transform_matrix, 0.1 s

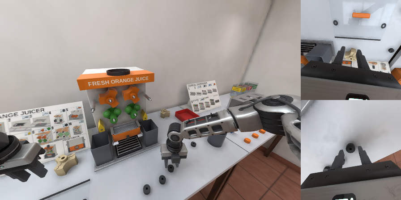R 436 -142 43, 1 -1 -100, -4 -100 1, 44. L 352 341 194, 15 1 -99, -15 99 -2, 36. Base. Camera 131 -9 542, 90 -8 -42, -9 -100 0
right matrix: 0.999 -0.039 0.006 0.436 -0.039 -0.999 -0.008 -0.142 0.006 0.008 -1.000 0.043; gripper: 0.044
left matrix: -0.977 -0.153 0.151 0.352 -0.154 0.988 0.005 0.341 -0.150 -0.018 -0.989 0.194; gripper: 0.036
base: 0.000 0.000 0.000

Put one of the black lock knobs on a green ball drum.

right matrix: 0.999 -0.038 0.005 0.435 -0.038 -0.999 -0.009 -0.140 0.006 0.008 -1.000 0.022
left matrix: -0.977 -0.153 0.150 0.352 -0.154 0.988 0.005 0.341 -0.149 -0.018 -0.989 0.194
